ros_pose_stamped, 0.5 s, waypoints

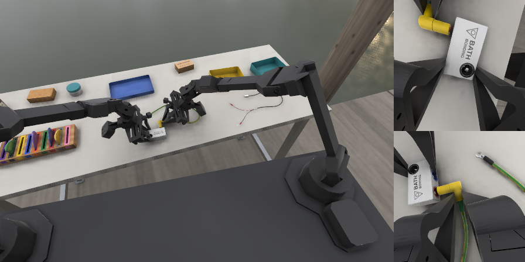R 418 -2 858, -1 65 -76, 100 4 2, 9. L 361 65 856, 4 -36 -93, -100 -5 -2, 40. Camera -134 -15 1499, 59 -12 -80, -20 -98 0
right_pose: {position: {x: 0.4175, y: -0.0017, z: 0.8585}, orientation: {x: -0.647, y: -0.680, z: -0.246, w: 0.241}}
right_gripper: {position: 0.0093}
left_pose: {position: {x: 0.3606, y: 0.0652, z: 0.8562}, orientation: {x: 0.711, y: -0.678, z: 0.141, w: 0.117}}
left_gripper: {position: 0.0395}

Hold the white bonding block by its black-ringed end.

right_pose: {position: {x: 0.4142, y: -0.0014, z: 0.8546}, orientation: {x: -0.647, y: -0.681, z: -0.246, w: 0.241}}
right_gripper: {position: 0.0051}
left_pose: {position: {x: 0.3605, y: 0.0654, z: 0.8562}, orientation: {x: 0.711, y: -0.679, z: 0.141, w: 0.117}}
left_gripper: {position: 0.0350}
